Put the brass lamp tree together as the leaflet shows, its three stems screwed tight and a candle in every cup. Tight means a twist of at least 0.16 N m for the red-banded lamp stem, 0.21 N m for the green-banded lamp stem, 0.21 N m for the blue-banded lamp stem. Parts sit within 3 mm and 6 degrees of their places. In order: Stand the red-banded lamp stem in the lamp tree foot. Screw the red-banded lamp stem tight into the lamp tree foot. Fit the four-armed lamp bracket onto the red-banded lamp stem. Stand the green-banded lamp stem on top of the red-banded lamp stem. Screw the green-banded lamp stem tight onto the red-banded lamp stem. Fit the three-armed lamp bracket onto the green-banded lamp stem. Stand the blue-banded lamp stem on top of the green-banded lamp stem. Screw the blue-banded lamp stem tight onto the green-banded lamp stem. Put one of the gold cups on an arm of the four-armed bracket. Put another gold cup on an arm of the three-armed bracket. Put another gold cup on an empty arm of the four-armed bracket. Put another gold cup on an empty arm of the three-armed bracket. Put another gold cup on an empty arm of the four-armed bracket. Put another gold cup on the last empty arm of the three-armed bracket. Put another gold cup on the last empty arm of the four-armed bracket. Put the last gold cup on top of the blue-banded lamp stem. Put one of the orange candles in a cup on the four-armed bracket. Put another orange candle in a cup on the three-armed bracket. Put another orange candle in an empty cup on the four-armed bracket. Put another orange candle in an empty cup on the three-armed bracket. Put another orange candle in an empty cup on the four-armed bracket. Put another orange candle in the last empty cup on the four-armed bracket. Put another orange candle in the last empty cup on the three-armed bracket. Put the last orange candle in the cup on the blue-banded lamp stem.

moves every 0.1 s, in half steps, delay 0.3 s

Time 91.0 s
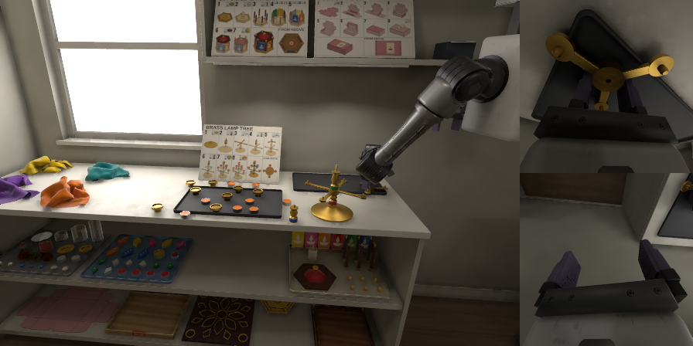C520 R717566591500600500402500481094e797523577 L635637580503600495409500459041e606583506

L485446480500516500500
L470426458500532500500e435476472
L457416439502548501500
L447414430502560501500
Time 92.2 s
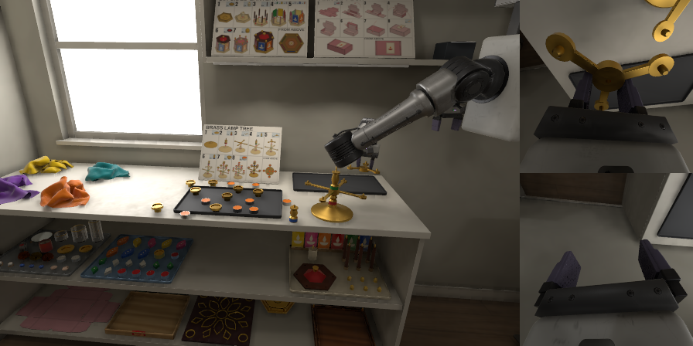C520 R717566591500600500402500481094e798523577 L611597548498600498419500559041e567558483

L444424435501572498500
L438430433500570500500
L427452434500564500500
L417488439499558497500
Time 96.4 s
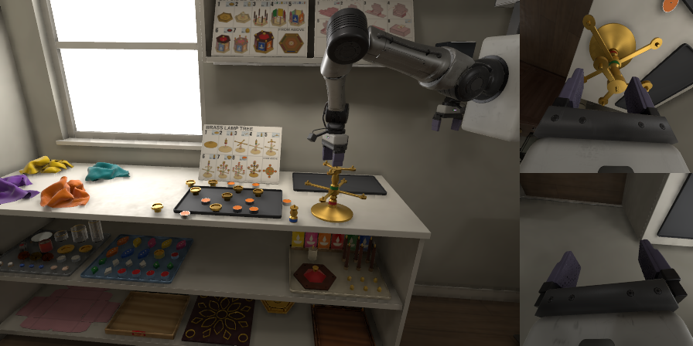C520 R717566591500600500402500481094e797523577 L562583506500600500455500590066e556477452

L434568482500432500500
L437578492500432500500
L443586500499432502500
L447596508499434502500
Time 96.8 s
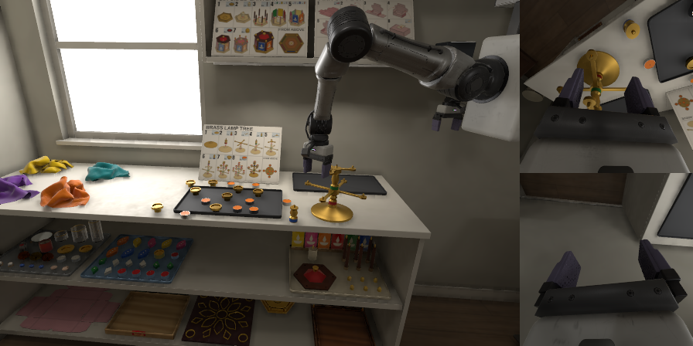C520 R717566591500600500402500481094e797523577 L547596500500600500417500556066e554482452

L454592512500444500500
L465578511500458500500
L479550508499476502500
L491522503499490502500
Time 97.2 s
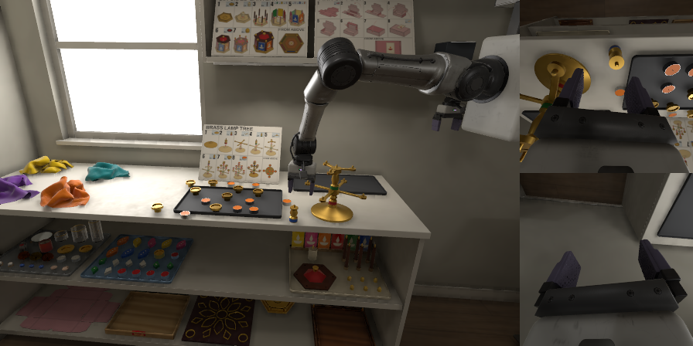C520 R717566591500600500402500481094e797523577 L536615502501600500401501514066e551501455

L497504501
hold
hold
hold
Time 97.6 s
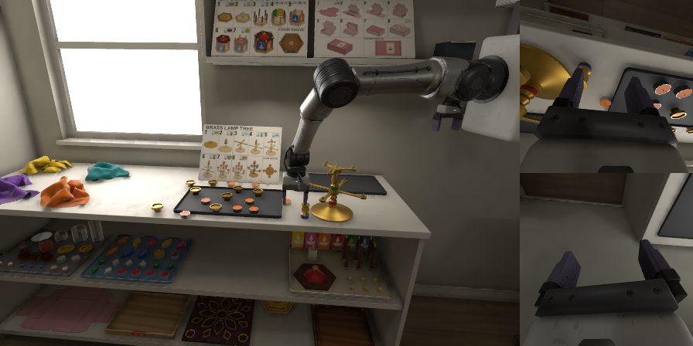C520 R717566591500600500402500481094e797523577 L534619502500600500400500506066e551508456

L511492510500500500486
L523484520
L534488530
L542500533
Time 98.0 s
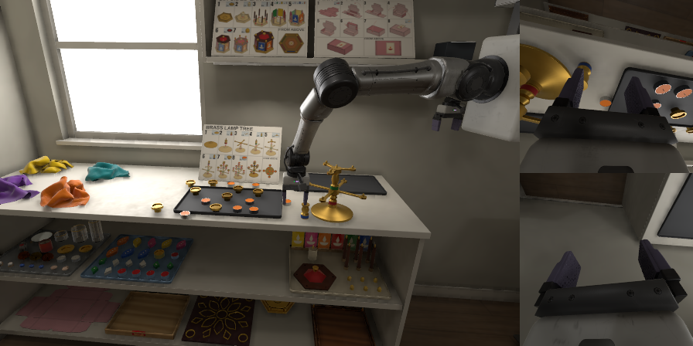C520 R717566591500600500402500481094e797523577 L535619503500600500400500507066e551508456

L544510525
L539514515
L523510508
L508504503
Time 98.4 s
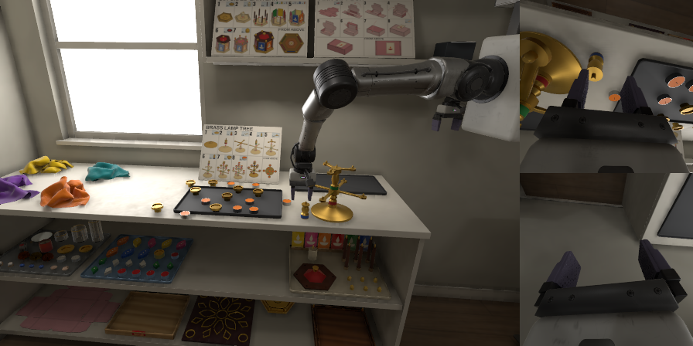C520 R717566591500600500402500481094e797523577 L544618509500600500400500507052e551510457

hold
hold
hold
L500518500
L501536498
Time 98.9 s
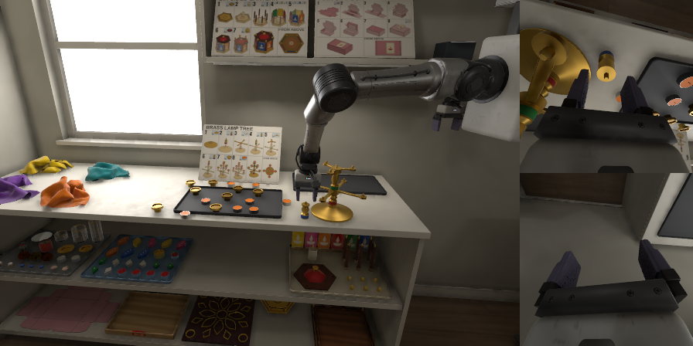C520 R717566591500600500402500481094e797523577 L546620510500600500400500507052e551511457

L503544499
L500542500
L498534499
L500522500
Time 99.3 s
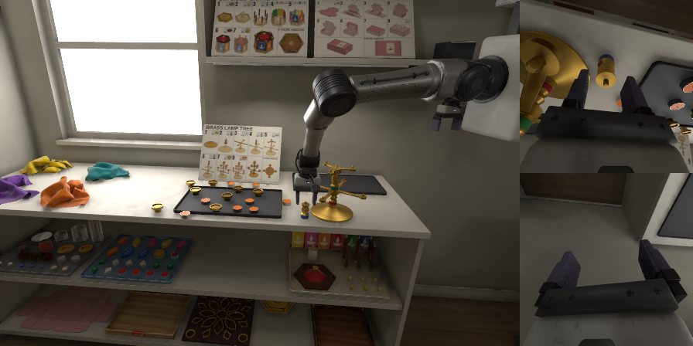C520 R717566591500600500402500481094e797523577 L547626510500600500400500507052e551516458

L500510500
hold
hold
hold
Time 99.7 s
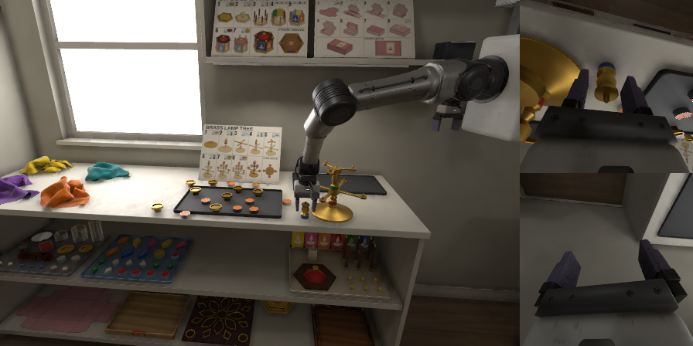C520 R717566591500600500402500481094e797523577 L546631510500600500400500507052e552521458

L500500500500500500471
hold
hold
hold
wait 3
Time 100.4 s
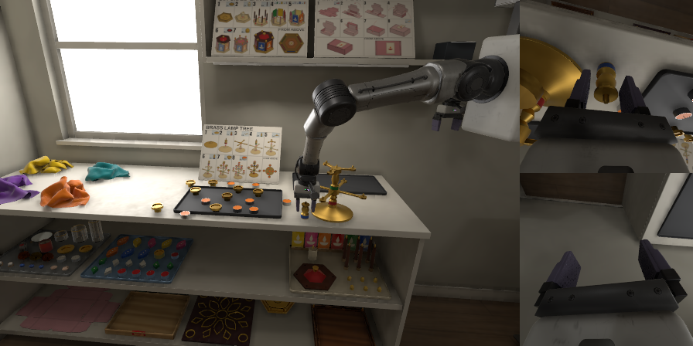C520 R717566591500600500402500481094e797523577 L546631510500600500400500507038e552521458

hold
L500486500500498500500
L498464499500492500490
L492432504500478500500
L485404508500460500500
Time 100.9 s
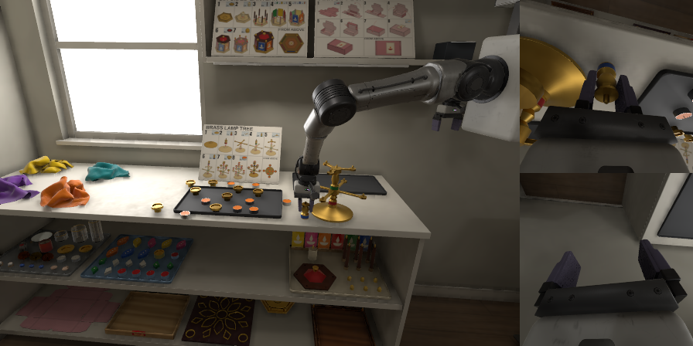C520 R717566591500600500402500481094e797523577 L546631510500600500400500507031e552520458

L482390511500446500500
L481386513500436500500
L482390515501432498500
L482394515501430498500e509436480
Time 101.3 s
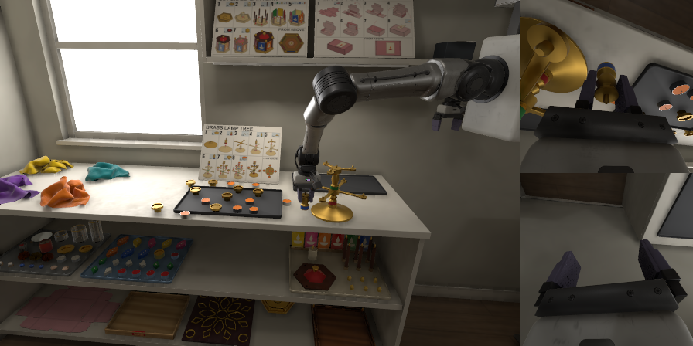C520 R717566591500600500402500481094e797523577 L545615511500600500401500485031e551506456

L488398517500430500500
L494402517500430500500
L508406520500432500500
L525412521500432500500
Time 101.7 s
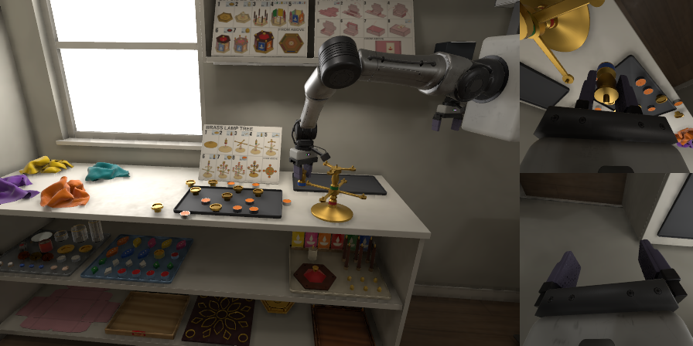C520 R717566591500600500402500481094e797523577 L541589514500600500425500434031e552491452

L550430521500434500500
L575454521501434498500
L594484516501436498500
L598514509501440498500
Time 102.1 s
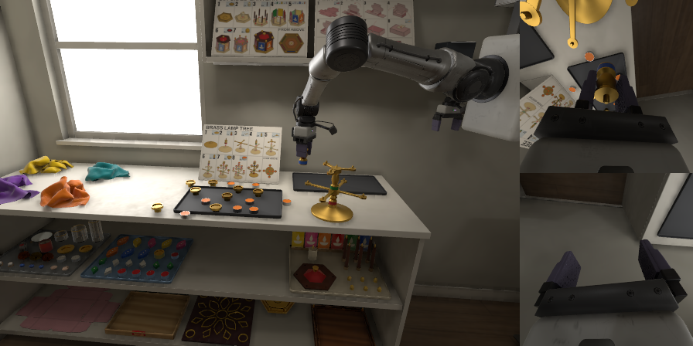C520 R717566591500600500402500481094e797523577 L544573518500600500460500408031e555482449

L590532502501450498500
L572532499500462500500
L547524497500476500500
L522510499501488498500
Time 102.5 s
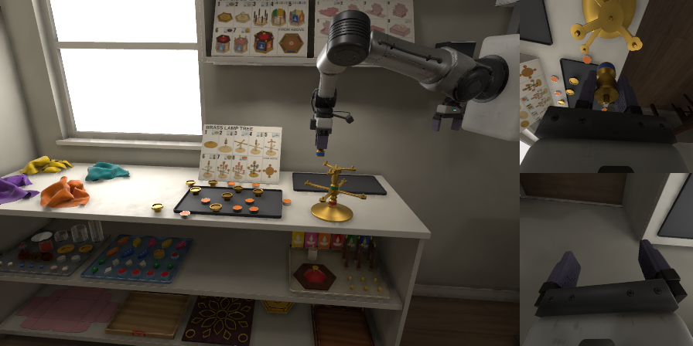C520 R717566591500600500402500481094e797523577 L566572520500600501508501400031e554484451

hold
hold
hold
L512500502
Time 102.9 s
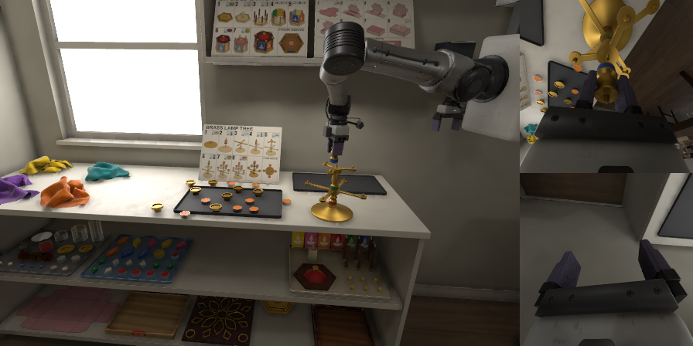C520 R717566591500600500402500481094e797523577 L572576520501600501519501402031e553487452

L522502503
L520504503
L510504501
L502506501
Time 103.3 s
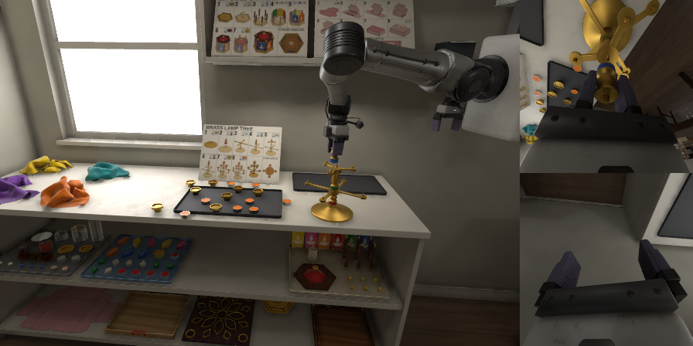C520 R717566591500600500402500481094e797523577 L574576520501600501519501402031e553488453

L500508500
L500508500
L500508500
L500508500
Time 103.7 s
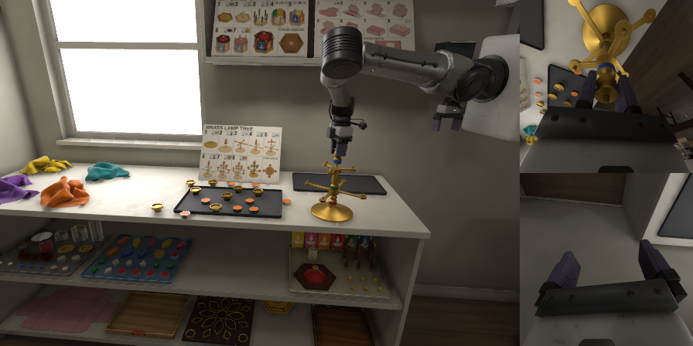C520 R717566591500600500402500481094e797523577 L576577521501600501519501402031e552490453

L500510500
L500510500
L500508500
L500504500
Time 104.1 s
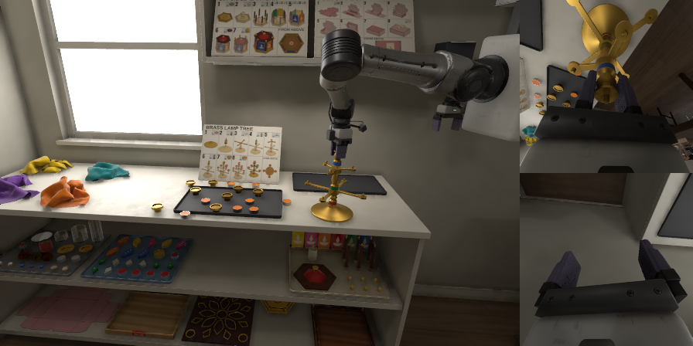C520 R717566591500600500402500481094e797523577 L576580520501600501519501402031e552492454

hold
hold
hold
L498500499499546502500
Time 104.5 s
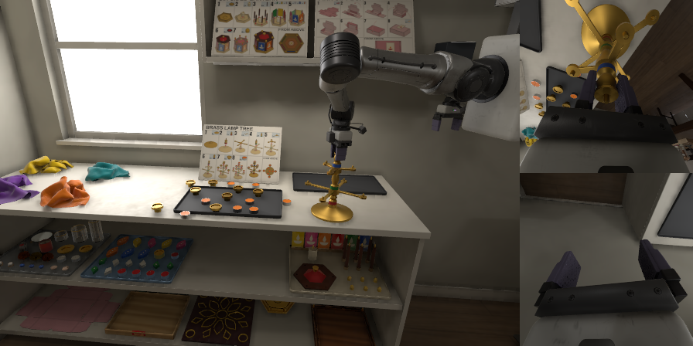C520 R717566591500600500402500481094e797523577 L576581521501600501519501402031e552493454

L498500499499590502500
L500500500500610500500
L500500500500612500500
L500500500500612500500
L500500500500610500500
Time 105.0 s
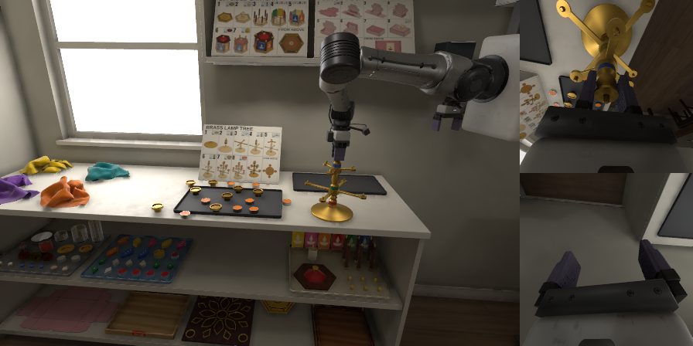C520 R717566591500600500402500481094e797523577 L576581521500600500467500406031e552493454

L500500500500610500500
L500500500500610500500
L500500500500612500500
L500500500500612500500
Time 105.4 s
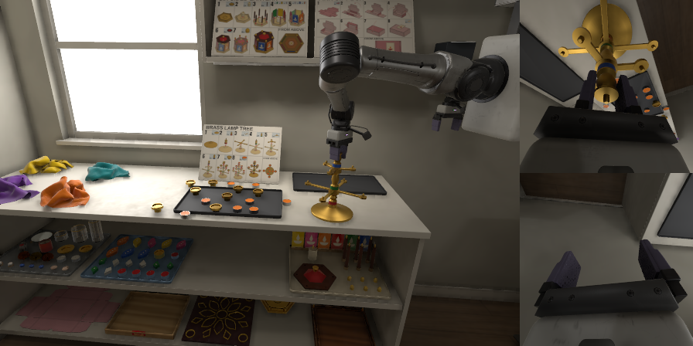C520 R717566591500600500402500481094e797523577 L576581521500600500413500450031e552492455

L500500500500612500500
L500500500500612500500
L500500500500612500500
L500500500500610500500
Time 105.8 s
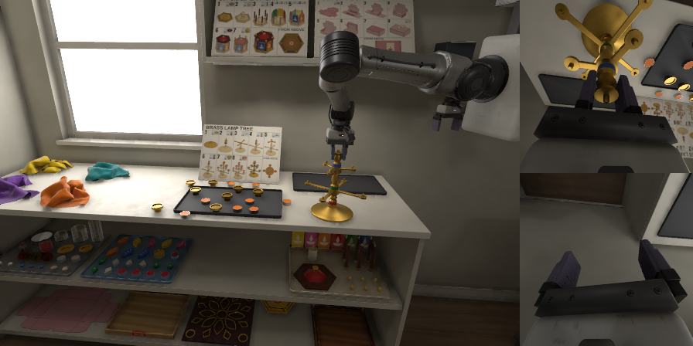C520 R717566591500600500402500481094e797523577 L576581521500600499404500529031e552492455

L500500500500610500500
L500500500500612500500
L500500500500612500500
L500500500500610500500
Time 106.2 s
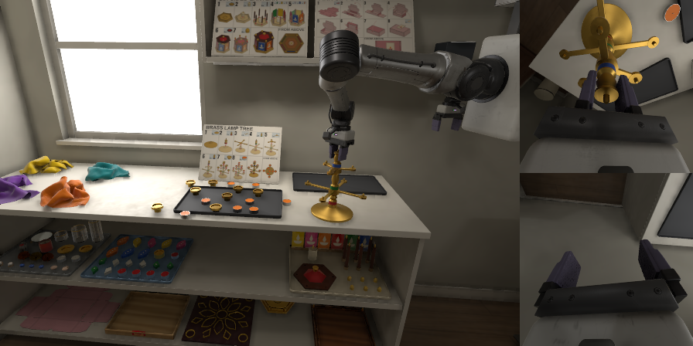C520 R717566591500600500402500481094e797523577 L576581521500600499456500590031e552491456

L500500500500610500500
L501500498500612500500
L501500498500612500500
L500500500500612500500
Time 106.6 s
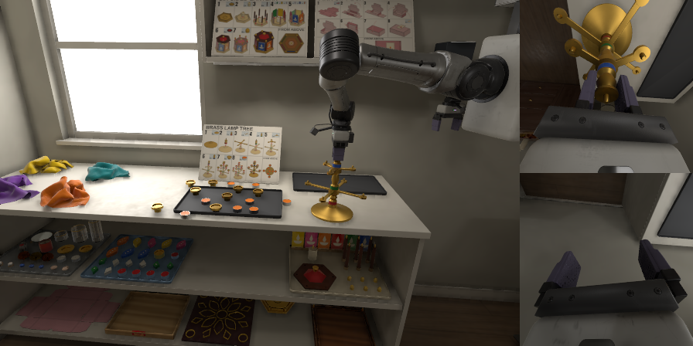C520 R717566591500600500402500481094e797523577 L576581521499600500545501589031e552490457

L500500500500610500500
L501500498500604500500
L501500498500566500500
L501500498500524500500
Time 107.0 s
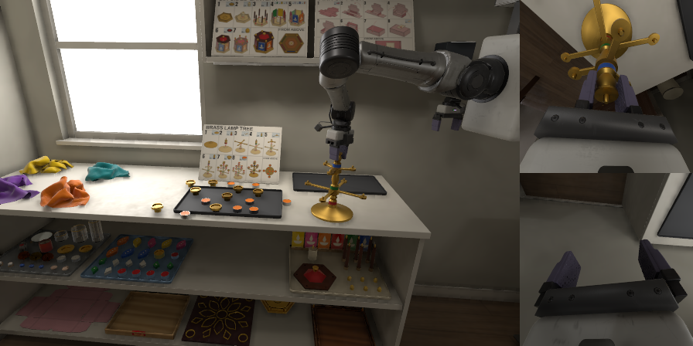C520 R717566591500600500402500481094e797523577 L576581521499600500593501538031e552489457

hold
hold
L500502500500500500514
L500502500500500500510
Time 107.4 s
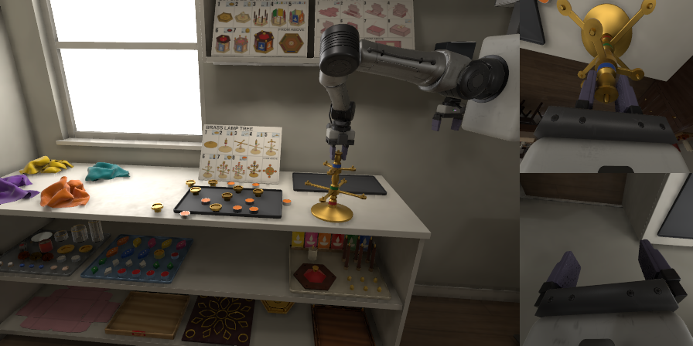C520 R717566591500600500402500481094e797523577 L576581521499600501600501499031e552488458

hold
hold
L500500500500492500500
L500500500501454498500
L500500500501414498500
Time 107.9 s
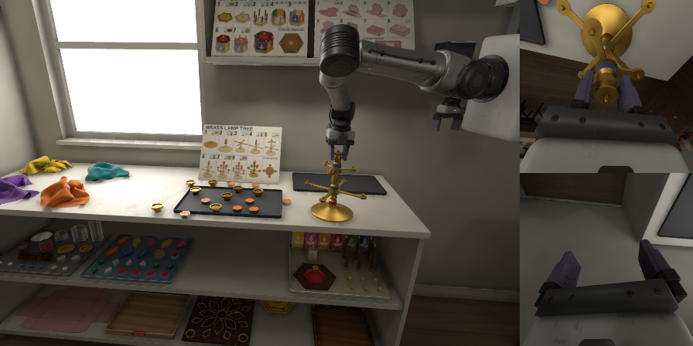C520 R717566591500600500402500481094e797523577 L576581521499600500600501499043e552488458

L500500500500392500500
L500500500500388500500
L500500500500388500500
L500500500498390499500
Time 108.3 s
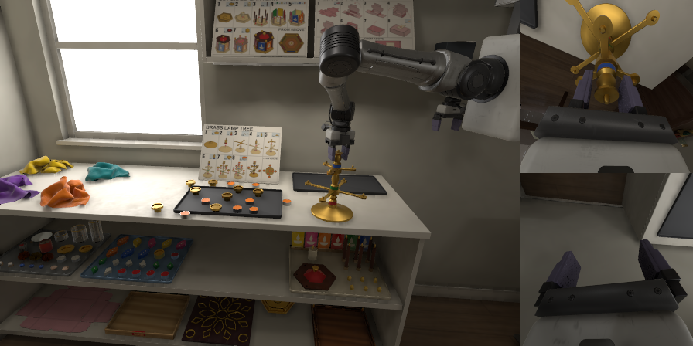C520 R717566591500600500402500481094e797523577 L576581521500600500592500540041e552489457

L500500500498390499500
L500500500500388500500
L500500500500388500500
L500500500500390500500
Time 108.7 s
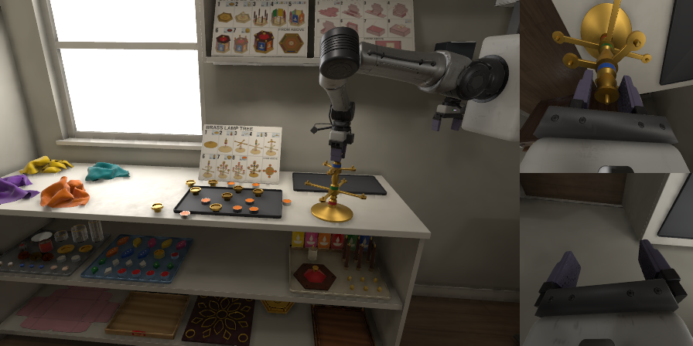C520 R717566591500600500402500481094e797523577 L576581521500600500524500597041e552490457

L500500500500388500500
L500500500500388500500
L500500500498390499500
L499500502498390499500
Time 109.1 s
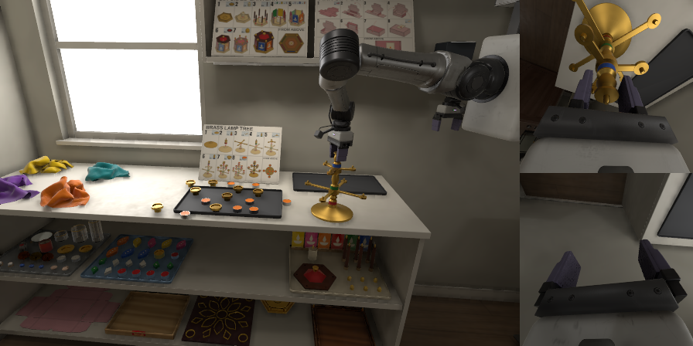C520 R717566591500600500402500481094e797523577 L576581521500600500445500583041e552491456

L500500500500388500500
L500500500500388500500
L500500500500390500500
L500500500500390500500
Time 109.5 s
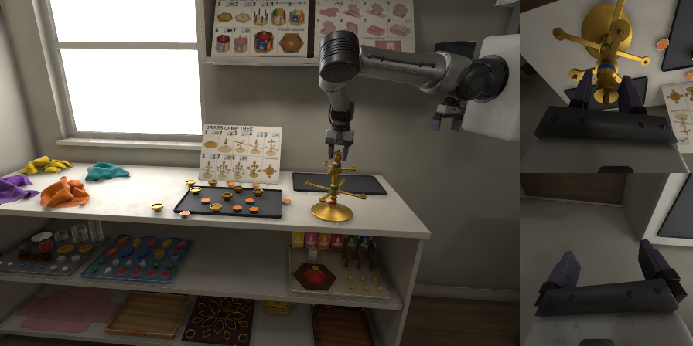C520 R717566591500600500402500481094e797523577 L576581521500600499404500527041e552492456

L500500500500388500500
L500500500500388500500
L500500500500388500500
L500500500500390500500
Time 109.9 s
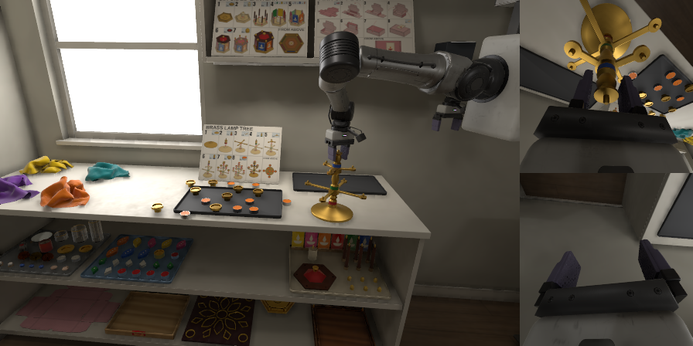C520 R717566591500600500402500481094e797523577 L576581521500600500414500448041e552492455

L500500500500390500500
L500500500500396500500
L500500500500434500500
L500500500500476500500
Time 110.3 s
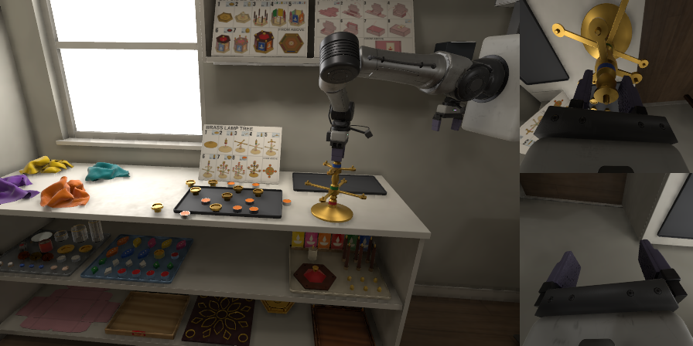C520 R717566591500600500402500481094e797523577 L576581521500600500479500402041e552493455

L500500500500496500500
hold
L500500500500500500482
hold
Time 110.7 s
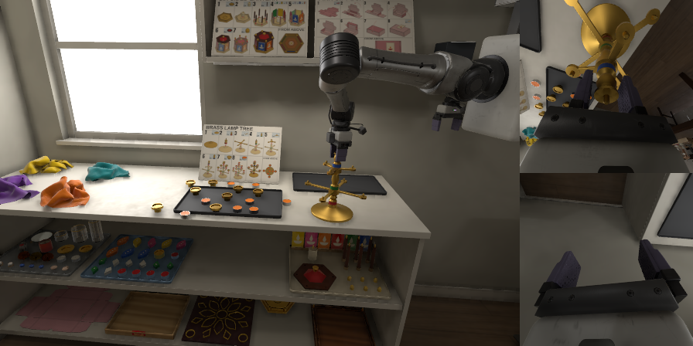C520 R717566591500600500402500481094e797523577 L576581521500600500519500402041e552493455

hold
hold
hold
hold
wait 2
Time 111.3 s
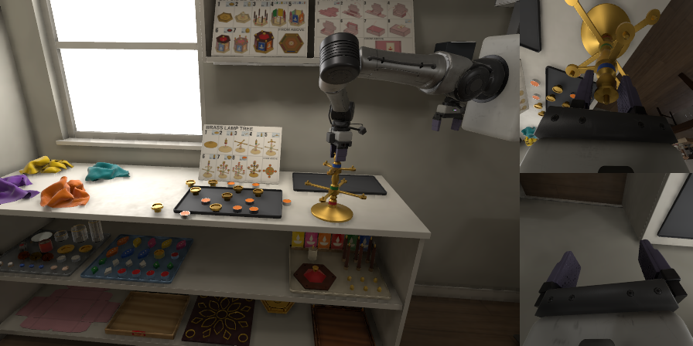C520 R717566591500600500402500481094e797523577 L576581521500600500519500402032e552493455

L500500500500508500500
L500500500500546500500
L500500500500586500500
L500500500500606500500
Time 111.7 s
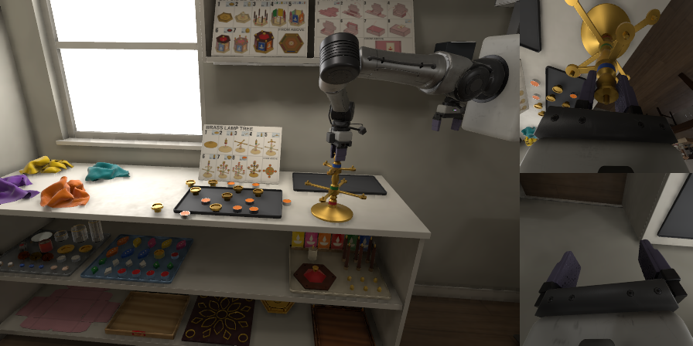C520 R717566591500600500402500481094e797523577 L576581521500600500517500401031e552493455

L500500500500612500500
L500500500500612500500
L500500500500610500500
L500500500500612500500
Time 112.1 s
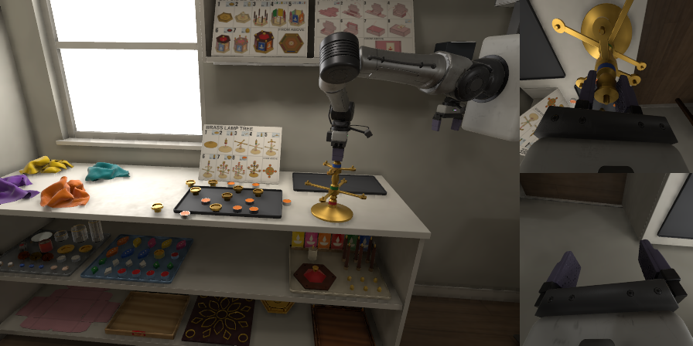C520 R717566591500600500402500481094e797523577 L576581521500600500449500414031e552493455

L500500500500612500500
L500500500500612500500
L500500500500610500500
L500500500500612500500e499502496
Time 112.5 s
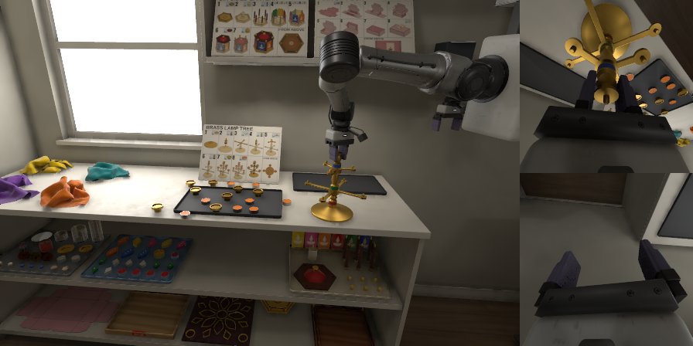C520 R717566591500600500402500481094e797523577 L576581521500600500401500489031e552492456

L500500500500612500500
L500500500500612500500
L500500500500610500500
L500500500500610500500
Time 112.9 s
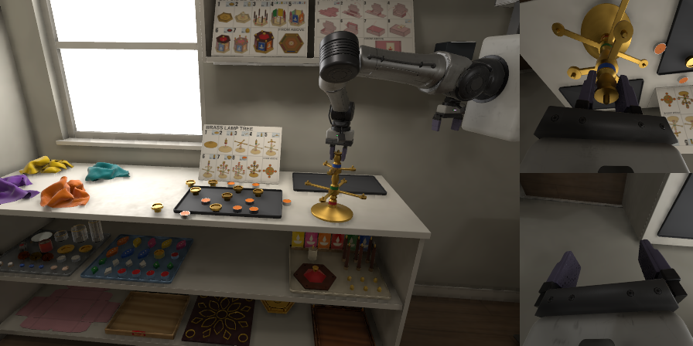C520 R717566591500600500402500481094e797523577 L576581521500600500418500557031e552492455

L500500500500612500500
L500500500500612500500
L500500500500612500500
L500500500500612500500
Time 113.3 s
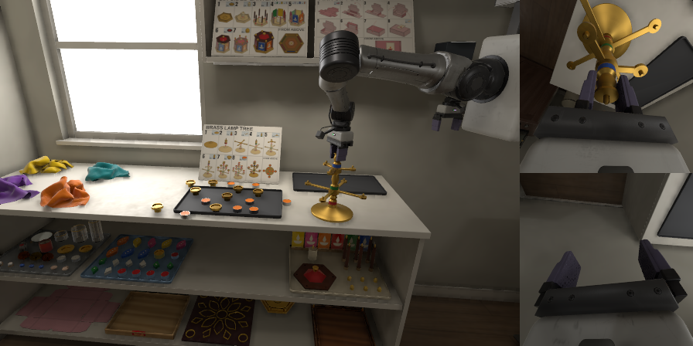C520 R717566591500600500402500481094e797523577 L576581521500600500485500599031e552492456

L501500498500610500500
L501500498500610500500
L500500500500612500500
L500500500500612500500
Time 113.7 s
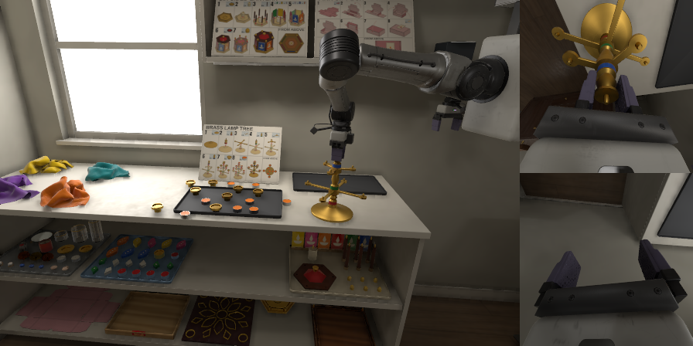C520 R717566591500600500402500481094e797523577 L576581521499600500570500572031e552490457

L500500500500604500500
L500500500500566500500
hold
hold
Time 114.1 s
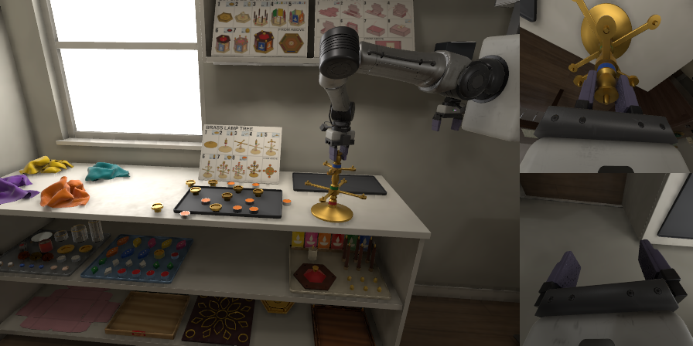C520 R717566591500600500402500481094e797523577 L576581521500600500600500510031e552489457

L500500500500500500500
L500500500500500500514
L500500500500500500510
hold
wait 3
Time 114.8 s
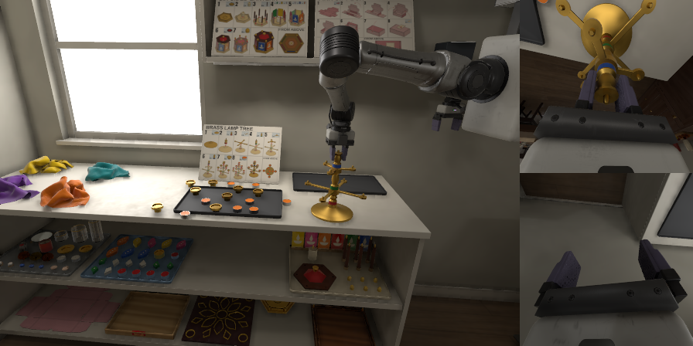C520 R717566591500600500402500481094e797523577 L576581521500600500600500499031e552489458

L501500498500492500500
L500500500500454500500
L500500500500414500500
L500500500500394500500
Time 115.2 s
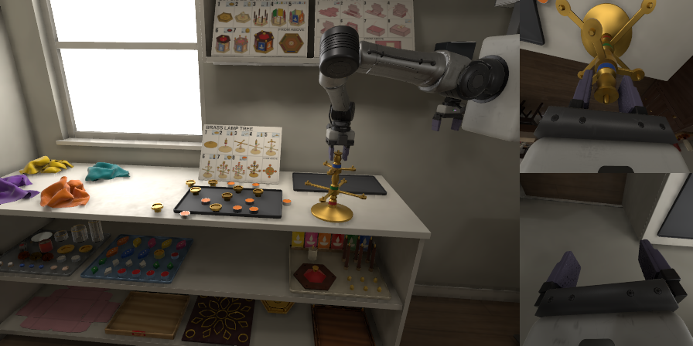C520 R717566591500600500402500481094e797523577 L576581521500600500600500501041e552489457

L500500500500390500500
L500500500500388500500
L500500500500388500500
L500500500500390500500
